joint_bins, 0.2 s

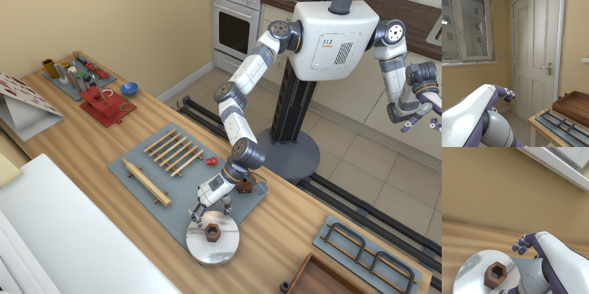R joints 67 41 -44 59 17 -84 77, 727 -522 142, 24 -6 -97, 33 -93 14, 73, tips 15 3 124, 24 89 125, 6 91 125, -10 40 67, -21 39 60. L joints 32 21 -17 136 8 -88 65, 554 149 258, 60 -44 -67, -79 -44 -42, 96, tips 15 12 123, 23 -106 124, 6 -106 125, -10 -40 66, -21 -39 60. Torso joints 604. Base. Camera 1031 -518 850, -62 4 -78, 7 100 0

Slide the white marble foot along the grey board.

124 125 128 121 126 136 130 171 128 128 128 127 125 128 128 129 128 128 128 128 128 128 128 128 128 128 128 128 128 128 255 128 128 128 128 128 128 128 128 128 128 128 128 128 128 128 128 128 128 128
